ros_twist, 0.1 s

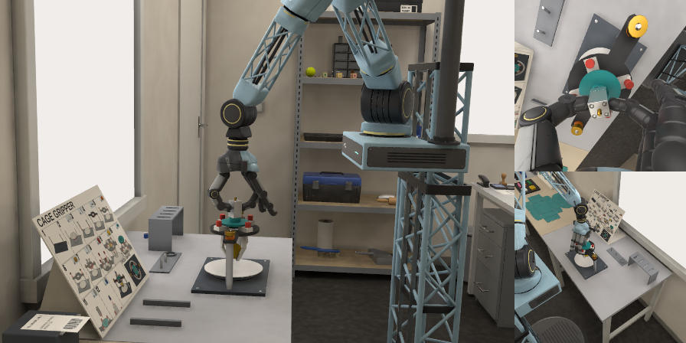R 526 203 200, 1 -1 -100, -94 -34 -1, 24, tips 0 -25 158, 30 95 176, 0 22 159, -30 104 173. Base. Camera 515 1873 574, -3 -99 -15, -100 2 3

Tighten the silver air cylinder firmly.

twist: {linear: {x: 0.000, y: 0.000, z: 0.000}, angular: {x: 0.00, y: 0.01, z: -0.16}}
gripper: {position: 0.010}
thumb: {thumb_x: 0.000, thumb_y: 0.000, thumb_z: 0.000}
index: {index_x: 0.000, index_y: 0.000, index_z: 0.000}
middle: {middle_x: 0.000, middle_y: 0.000, middle_z: 0.000}
ring: {ring_x: 0.000, ring_y: 0.000, ring_z: 0.000}
cmd_vel: {linear: {x: 0.000, y: 0.000}, angular: {z: 0.00}}
